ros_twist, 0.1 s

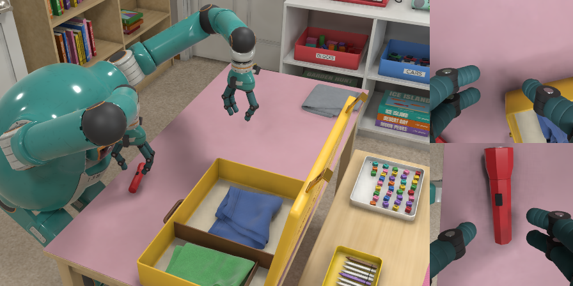R 262 -6 68, 1 0 -100, 97 25 1, 46, tips 0 -32 146, 12 31 147, -12 31 147. L 503 229 179, -1 0 -100, 94 -34 -1, 39, tips 0 28 146, 12 -28 147, -12 -27 146. Base. Camera 972 -975 978, -34 74 -58, 91 41 -1

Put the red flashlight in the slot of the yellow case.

right_twist: {linear: {x: -0.001, y: 0.000, z: -0.056}, angular: {x: 0.00, y: 0.00, z: 0.00}}
right_gripper: {position: 0.037}
right_thumb: {thumb_x: 0.000, thumb_y: 0.044, thumb_z: -0.010}
right_index: {index_x: 0.000, index_y: -0.034, index_z: -0.005}
right_middle: {middle_x: 0.000, middle_y: -0.034, middle_z: -0.005}
left_twist: {linear: {x: 0.000, y: 0.000, z: 0.000}, angular: {x: 0.00, y: 0.00, z: 0.00}}
left_gripper: {position: 0.038}
left_thumb: {thumb_x: 0.000, thumb_y: 0.000, thumb_z: 0.000}
left_index: {index_x: 0.000, index_y: 0.000, index_z: 0.000}
left_middle: {middle_x: 0.000, middle_y: 0.000, middle_z: 0.000}
cmd_vel: {linear: {x: 0.000, y: 0.000}, angular: {z: 0.00}}
